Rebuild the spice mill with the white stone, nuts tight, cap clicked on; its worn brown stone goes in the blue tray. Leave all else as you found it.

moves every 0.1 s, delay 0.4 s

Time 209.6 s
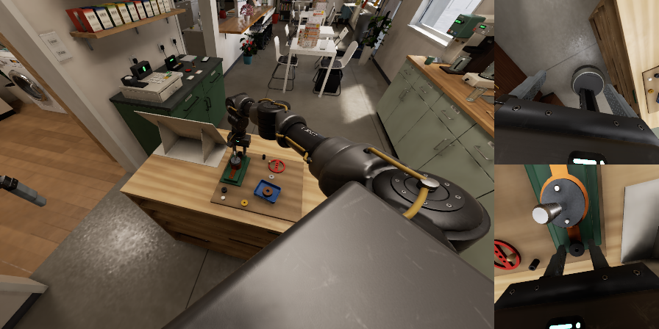C550 R492669407500600500403500524042e522580359 L365597289500600500583500556110e362522229 E465549

R501499499500446500500
R500500500500446500500
R500500500500447500500
R499499500500447500500
R500500500500446500500e503489503
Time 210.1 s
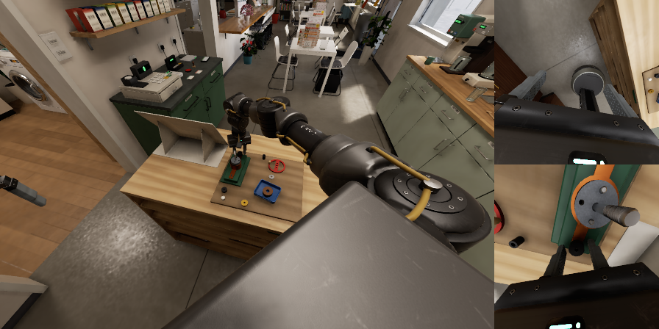C550 R492669407500600500411500454042e523578360 L365597289500600500583500556110e362522229 E465549

R500500500500446500500
R501499500500447500500
R500499500500447500500
R501500500500447500500
R500500500500446500500e500498500
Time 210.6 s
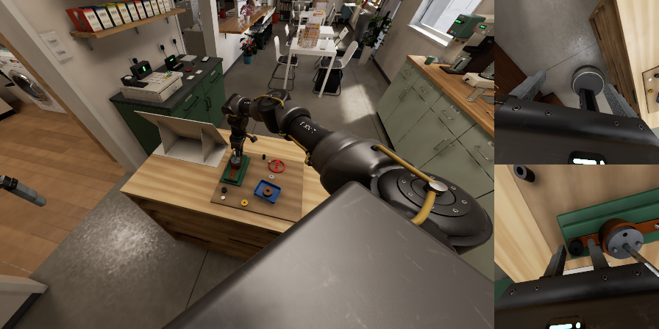C550 R492669407500600500501500400042e524573361 L365597289500600500583500556110e362522229 E465549

R500500500500446500500
R500500500500446500500e500501499
R500499500500447500500e501502499
R501500500500446500500e501502500
R500500500500446500500e501500499
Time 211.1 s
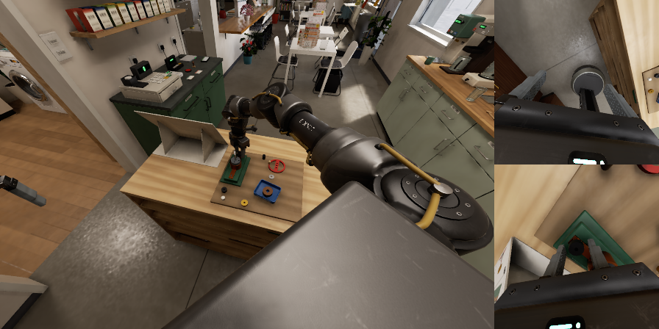C550 R492669407500600500584500446042e524570361 L365597289500600500583500556110e362522229 E465549

R500500500500446500500e501500499
R500500500500446500500
R500500500500447500500e501499500
R500500500500446501500e502502501
R501500500500446500500e502502500
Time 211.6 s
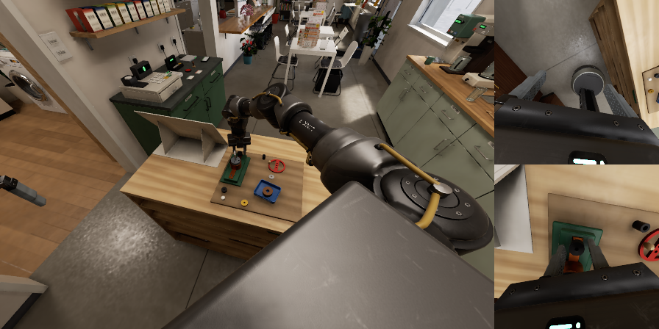C550 R492669407500600500594500533042e524571361 L365597289500600500583500556110e362522229 E465549

R500500500500446500500
R500500499500446500500e500499501
R500499500500446500500e500501500
R500500500500447500500
R499500499499449500500e498497499
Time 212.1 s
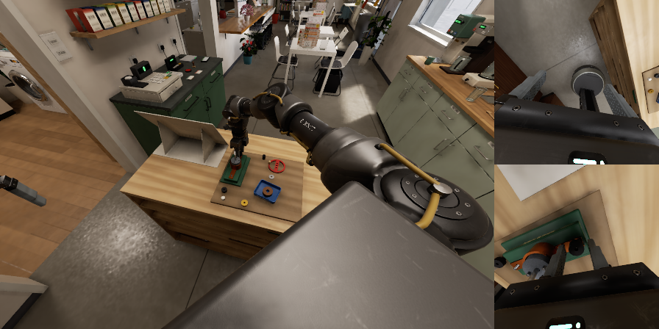C550 R492669407500600500524500597042e524570361 L365597289500600500583500556110e362522229 E465549

R500499500500468500500
R500499500500489500500
R501500500
hold
hold
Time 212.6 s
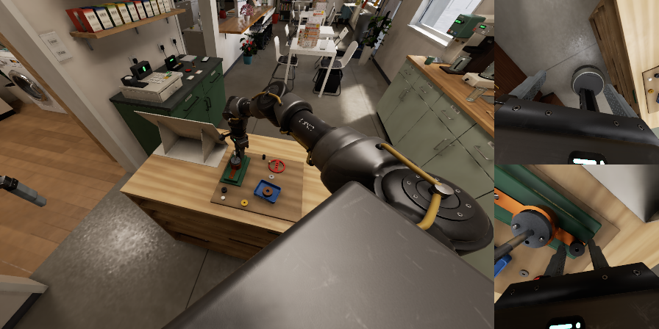C550 R491669407500600500441500581042e524569361 L365597289500600500583500556110e362522229 E465549

hold
R500499500500500500460
R500499500500500500460
R500500500500500500464
hold
R500500500500512500500
